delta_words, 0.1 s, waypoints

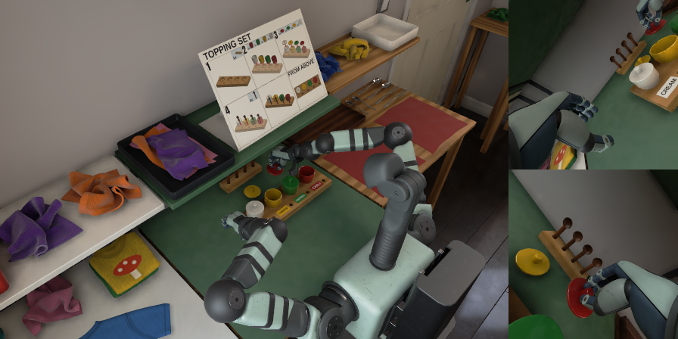R 70 1083 1167, -20 97 16, -75 -26 62, 8, tips 13 28 104, 19 49 105, 4 49 105, -11 43 102. L -62 1031 819, -15 97 21, 59 26 -77, 45, tips 13 -11 105, 18 -68 105, 3 -68 105, -10 -69 102. Base. Camera 1165, -1 69 73, 100 1 0

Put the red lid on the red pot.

R right 9 up 8 tipnear 1 tipright 1 close 8t501515495i498491496m500496498r500500500 L right 0 tipaway 0 open 1t500501500i500500500m500499500r500500500 B500500500
